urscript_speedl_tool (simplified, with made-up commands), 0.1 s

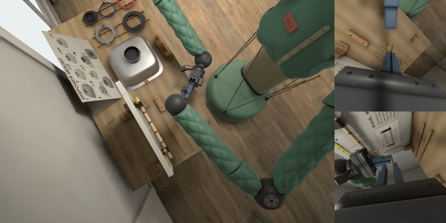R 89 1082 247, -40 7 -91, 15 99 1, 17. L 59 1083 174, 16 99 3, 81 -12 -57, 3. Base. Camera 1261, -1 99 16, 100 1 0

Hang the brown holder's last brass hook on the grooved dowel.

right: speedl(in_tool([0.000, 0.000, 0.000, 0.00, 0.00, 0.00]), a=5)
right: rq_move(215)
left: speedl(in_tool([0.003, -0.002, 0.006, -0.01, -0.04, 0.06]), a=5)
left: rq_move(255)
set_base([0.000, 0.000, 0.00])
